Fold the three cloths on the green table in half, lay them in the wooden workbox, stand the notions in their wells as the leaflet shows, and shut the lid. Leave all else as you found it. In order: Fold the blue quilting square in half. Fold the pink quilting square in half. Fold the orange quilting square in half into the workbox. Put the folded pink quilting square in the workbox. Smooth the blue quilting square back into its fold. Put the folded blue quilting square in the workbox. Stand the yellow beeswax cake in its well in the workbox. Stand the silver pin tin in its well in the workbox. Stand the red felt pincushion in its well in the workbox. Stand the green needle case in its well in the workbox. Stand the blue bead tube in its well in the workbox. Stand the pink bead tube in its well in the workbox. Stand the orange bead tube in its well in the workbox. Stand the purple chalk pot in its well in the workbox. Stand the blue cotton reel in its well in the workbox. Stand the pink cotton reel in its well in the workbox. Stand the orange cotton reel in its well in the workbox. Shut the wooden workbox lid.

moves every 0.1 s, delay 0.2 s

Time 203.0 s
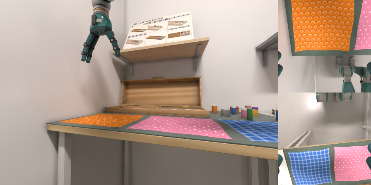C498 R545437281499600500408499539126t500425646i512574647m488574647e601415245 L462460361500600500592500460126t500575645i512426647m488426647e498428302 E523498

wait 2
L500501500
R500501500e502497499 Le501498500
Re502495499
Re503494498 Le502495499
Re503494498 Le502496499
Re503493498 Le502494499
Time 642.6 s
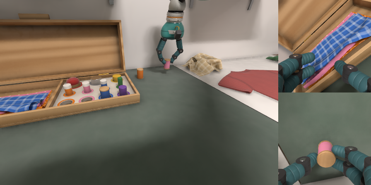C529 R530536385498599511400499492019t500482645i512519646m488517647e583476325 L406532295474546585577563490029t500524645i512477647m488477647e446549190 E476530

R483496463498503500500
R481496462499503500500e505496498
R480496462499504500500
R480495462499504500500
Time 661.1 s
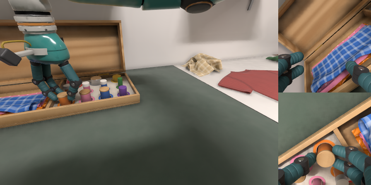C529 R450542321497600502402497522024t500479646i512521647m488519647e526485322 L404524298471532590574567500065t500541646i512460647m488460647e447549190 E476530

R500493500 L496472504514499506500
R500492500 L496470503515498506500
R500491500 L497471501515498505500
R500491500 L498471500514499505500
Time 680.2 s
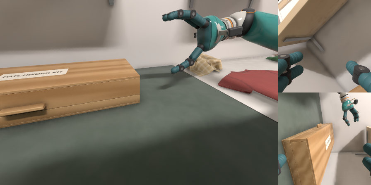C529 R523514339407521469477403502119t500431646i512567647m488567646e607515291 L400490298465474590559569542066t500542646i512459647m488459647e448549191 E476530

hold
hold
hold
hold
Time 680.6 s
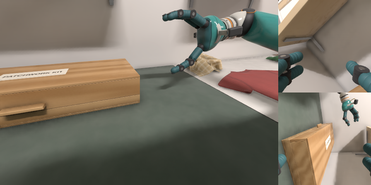C529 R523514339407521469477403502119t500431646i512567647m488567646e607515291 L400490298465474590559569542066t500542646i512459647m488459647e448549191 E476530

done
